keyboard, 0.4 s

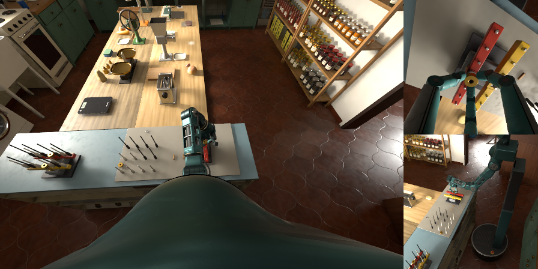R 20 740 417, 0 100 1, -100 0 0, 25, tips 0 -20 153, 19 11 152, -18 10 153. Base. Camera 863, 0 85 53, 100 0 0

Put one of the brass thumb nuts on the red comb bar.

> r20 z12 thumb 0 -9 0 index 6 3 0 middle -6 3 0
